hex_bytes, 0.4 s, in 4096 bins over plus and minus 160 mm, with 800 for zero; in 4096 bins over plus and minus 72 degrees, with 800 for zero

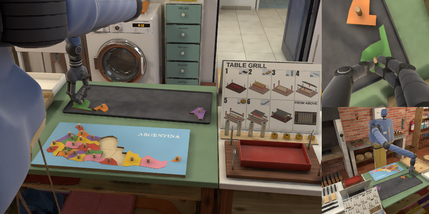R -422 832 1523, -2 100 -3, -67 -4 -75, 1, tips 0 -13 177, 15 13 179, -15 8 177. Base. Camera 1670, -1 50 86, 100 2 0

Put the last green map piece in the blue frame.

872839692800800800FFF800800800800800800800800800800800800
